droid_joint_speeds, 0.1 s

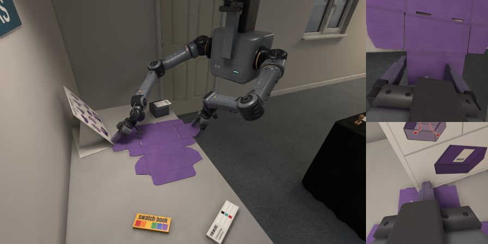R joints 65 31 -92 61 -24 -44 118, 734 -296 29, 69 -27 -67, -36 -93 0, 0. L joints 70 16 -112 118 -51 -48 146, 295 -44 17, 27 -33 -91, -54 -83 14, 94. Torso joints 412. Base. Camera 1089 633 760, -59 -59 -55, -71 70 2

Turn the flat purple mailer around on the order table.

[0.00, 0.00, 0.00, 0.00, 0.00, 0.00, 0.00, 1.00, -0.01, -0.03, 0.02, -0.01, -0.04, -0.01, 0.04, 0.00, 0.000, 0.000, 0.000, 0.00]
